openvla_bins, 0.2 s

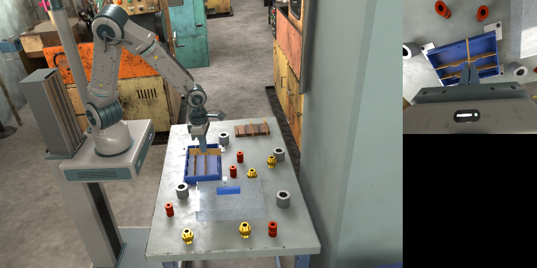R 10 56 1253, 14 85 51, -20 53 -82, 2. Base. Camera 796, -11 -85 -52

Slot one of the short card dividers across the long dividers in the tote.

121 141 120 125 110 117 0 128 128 128
